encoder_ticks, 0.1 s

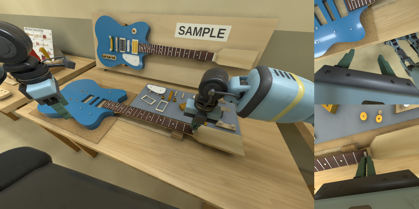R joints 121 24 -92 102 -87 88 -96, 473 -65 930, 0 0 -100, -10 -99 0, 5. L joints 129 85 -80 126 104 -107 8, 354 400 1031, 0 0 -100, -59 -81 0, 70. Torso joints 397. Base. Head 15 45. Camera 196 21 1303, 68 18 -71, 26 -97 0
3423,2321,999,3211,1058,3055,955,5,3521,3010,1135,3485,3231,833,2134,70,397,0,0,2048,2220,2560

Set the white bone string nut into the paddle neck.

3418,2322,995,3212,1052,3051,955,0,3521,3010,1135,3485,3231,833,2134,69,397,0,0,2048,2220,2559
